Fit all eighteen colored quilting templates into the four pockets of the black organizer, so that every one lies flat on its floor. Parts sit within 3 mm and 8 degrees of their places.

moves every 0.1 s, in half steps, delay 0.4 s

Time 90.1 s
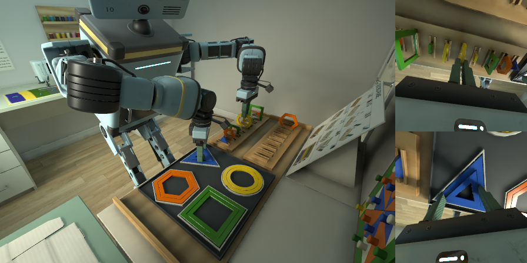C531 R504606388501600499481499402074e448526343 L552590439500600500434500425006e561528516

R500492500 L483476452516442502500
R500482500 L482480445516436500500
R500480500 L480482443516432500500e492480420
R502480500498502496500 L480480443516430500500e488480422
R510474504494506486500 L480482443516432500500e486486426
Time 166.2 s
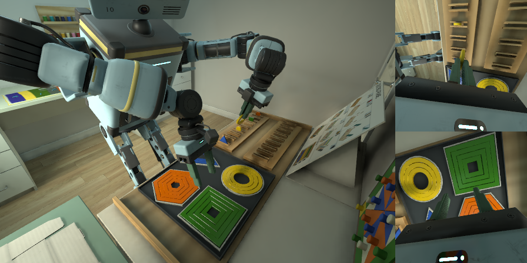C531 R505592346529592475434500425054e425509334 L541575407478595523561532427006e556521474

R543466589475500469500e600496567 L485496480
R547466589475500471500e602500579
R547464589473500471500e599506589 L500500500498500500500
R548466587473500469500e593510599
R548470577477500471500e575510590
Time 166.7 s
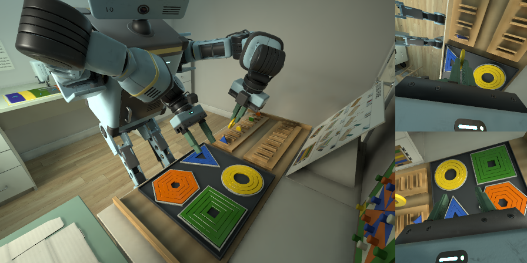C531 R509582370554569453434501425061e438503342 L530571393474594523571535439006e547519458

R548478559481500477500e556512576
R539488533486500486500e535512551
R528498509492500492500e515506522
R516500498
R506502498
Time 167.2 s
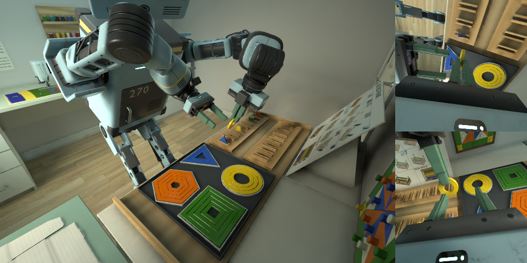C531 R522573393569541440434501425061e463504366 L530571393474594522571534439006e547519458

R502500500500498500500
hold
R500500498
R506504492
R516510486
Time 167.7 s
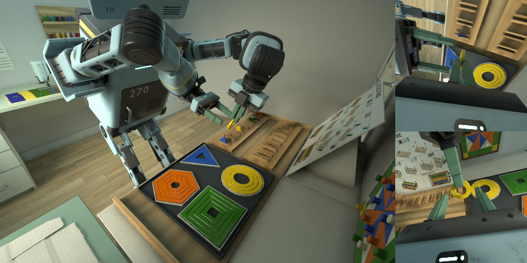C531 R527572396571534438434500425061e468506373 L530571393474594522571534439006e547519458

R520512485
R518510487
R512506490
hold
hold
